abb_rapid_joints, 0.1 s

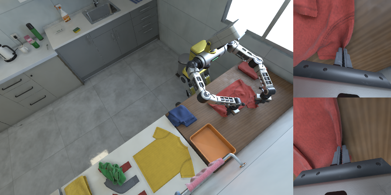R joints 84 27 -104 81 -95 71 -24, 503 -125 19, 4 0 -100, 98 -17 4, 4. L joints 75 16 -83 49 75 -83 -16, 587 149 28, 2 2 -100, 76 65 3, 3. Torso joints 375. Base. Camera 622 -925 1345, -48 18 -86, 55 82 -14
T_ROB_R: MoveAbsJ [83.8,26.9,-103.9,81.1,-95.3,71.4,-24.2], vmax, fine, tool0;
T_ROB_R: g_MoveTo 4.1;
T_ROB_L: MoveAbsJ [75.1,15.5,-82.6,48.5,75.4,-82.8,-16.5], vmax, fine, tool0;
T_ROB_L: g_MoveTo 3.4;
Set_torso [375.4];
Set_base [0.0,0.0,0.0];

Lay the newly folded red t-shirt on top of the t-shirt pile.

T_ROB_R: MoveAbsJ [85.0,28.4,-104.3,85.3,-97.7,70.7,-21.4], vmax, fine, tool0;
T_ROB_R: g_MoveTo 0.0;
T_ROB_L: MoveAbsJ [76.2,18.6,-82.7,55.6,74.9,-84.3,-18.1], vmax, fine, tool0;
T_ROB_L: g_MoveTo 5.7;
Set_base [-0.1,0.0,0.0];
